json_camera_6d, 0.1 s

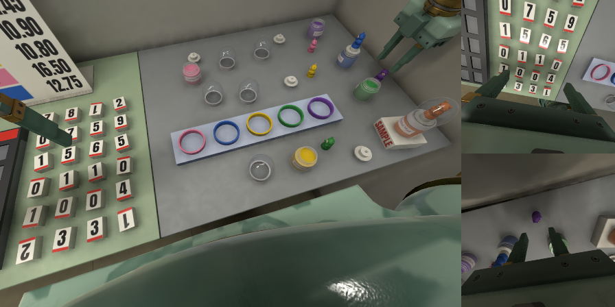R 434 -252 461, 0 40 92, 29 88 -38, 42. L -315 -7 252, 0 39 92, 96 -27 11, 110. Base. Camera 1191, 0 -40 -92
{"right": {"position": [0.434, -0.252, 0.461], "rotation": [0.957, -0.267, 0.111, 0.289, 0.878, -0.382], "gripper": 0.042}, "left": {"position": [-0.315, -0.007, 0.252], "rotation": [-0.294, -0.879, 0.374, 0.956, -0.271, 0.113], "gripper": 0.110}, "base": [0.000, 0.000, 0.000]}

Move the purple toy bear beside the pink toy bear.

{"right": {"position": [0.435, -0.252, 0.462], "rotation": [0.956, -0.272, 0.105, 0.291, 0.876, -0.385], "gripper": 0.042}, "left": {"position": [-0.315, -0.007, 0.252], "rotation": [-0.294, -0.880, 0.374, 0.956, -0.271, 0.113], "gripper": 0.110}, "base": [0.000, 0.000, 0.000]}
